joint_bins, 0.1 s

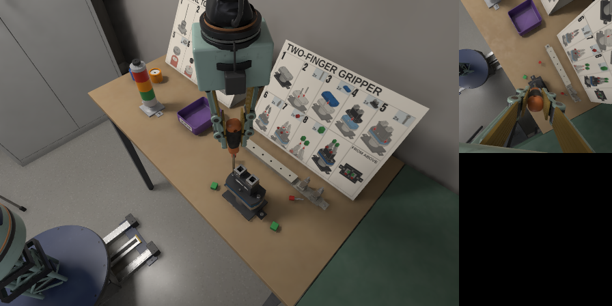R joints 34 36 97 0 46 -86, 689 -451 245, 1 -1 -100, 79 -61 1, 31. Torso joints 152. Base. Camera 428 -722 687, 40 44 -80, 73 -69 -1

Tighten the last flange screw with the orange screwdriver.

127 128 129 126 126 98 0 128 128 128 128
